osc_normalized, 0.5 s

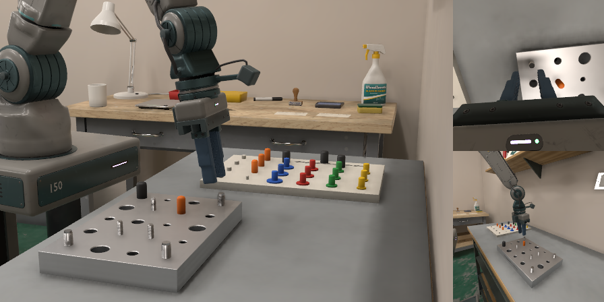R 520 -84 81, 17 2 -98, 14 -99 0, 31. Camera 941 -878 315, -44 87 -22, 89 45 0

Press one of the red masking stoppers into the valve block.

[0.222, 0.675, 0.001, 0.000, 0.000, 0.000, 0.44]
